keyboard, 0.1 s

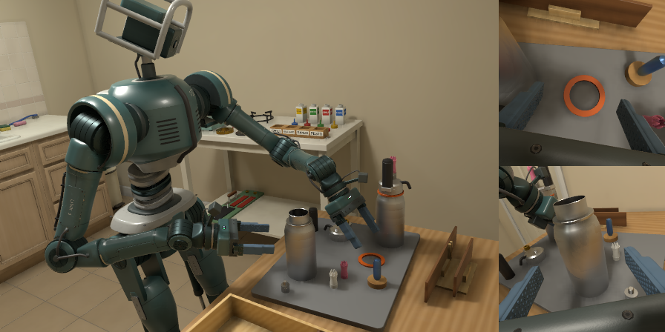R -2 504 925, 98 17 7, 7 0 -100, 100. L 257 553 986, 46 79 -40, -66 0 -75, 90. Base. Camera 631, -3 32 95, 100 9 0

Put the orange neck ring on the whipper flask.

R> d3 f3 w1 L> d2 f6 s2
